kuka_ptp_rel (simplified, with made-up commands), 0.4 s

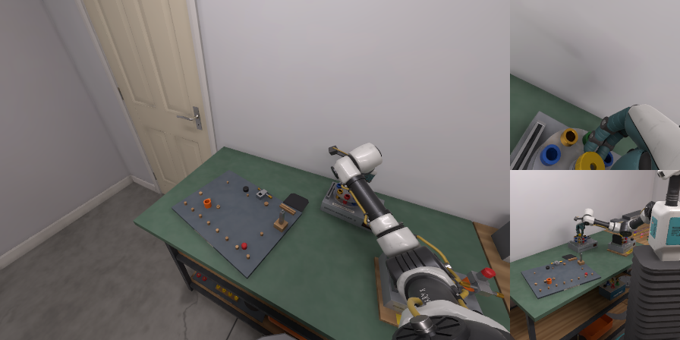R joints 20 47 84 14 -84 55, 464 -609 990, 1 0 -100, 46 -89 0, 25, tips 10 27 124, 24 66 125, 6 68 125, -10 43 56, -22 42 51. Torso joints 409. Base. Head -22 38. Camera 77 -39 1524, 72 -29 -62, -38 -93 0

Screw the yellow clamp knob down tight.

PTP_REL {A1 1.39, A2 -1.13, A3 -1.09, A4 -1.76, A5 -1.36, A6 0.76}
GRIP(10.1)
SET_thumb({thumb_x 3.6, thumb_y 0.3, thumb_z -1.0})
SET_index({index_x -0.4, index_y -1.0, index_z -0.7})
